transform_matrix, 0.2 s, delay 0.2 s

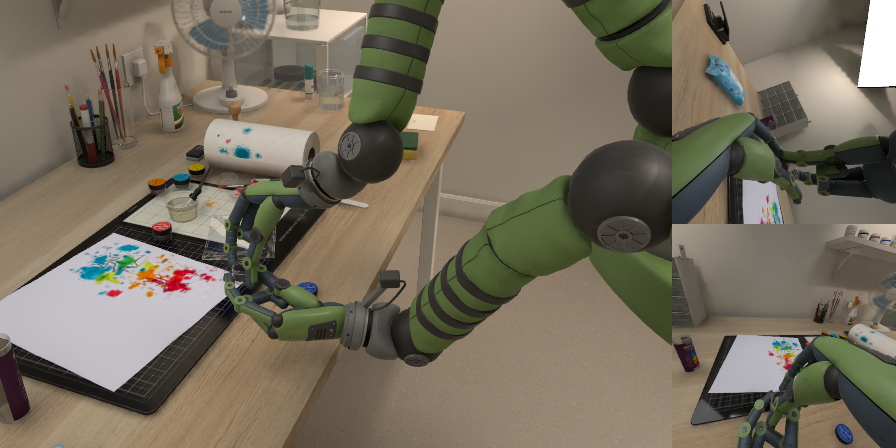R 608 -407 142, 42 1 -91, 27 -96 12, 18, tips 16 16 147, 15 63 144, 6 36 74. L 603 -416 127, 41 -88 24, -91 -41 5, 17, tips 17 -19 148, 15 -65 145, 7 -37 68. Camera 821 330 646, -37 -78 -50, -90 43 1
right matrix: 0.866 0.269 0.421 0.608 0.292 -0.956 0.009 -0.407 0.406 0.115 -0.907 0.142; gripper: 0.018; thumb: 0.016 0.016 0.147; index: 0.015 0.063 0.144; middle: 0.006 0.036 0.074
left matrix: -0.057 -0.912 0.407 0.603 0.238 -0.408 -0.881 -0.416 0.970 0.047 0.240 0.127; gripper: 0.017; thumb: 0.017 -0.019 0.148; index: 0.015 -0.065 0.145; middle: 0.007 -0.037 0.068

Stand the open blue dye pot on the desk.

right matrix: 0.866 0.269 0.421 0.608 0.292 -0.956 0.010 -0.407 0.405 0.114 -0.907 0.141; gripper: 0.003; thumb: 0.016 0.021 0.147; index: 0.016 0.057 0.142; middle: 0.007 0.036 0.069
left matrix: -0.057 -0.912 0.406 0.604 0.238 -0.408 -0.882 -0.416 0.970 0.046 0.240 0.127; thumb: 0.015 -0.012 0.147; index: 0.015 -0.068 0.143; middle: 0.007 -0.034 0.075
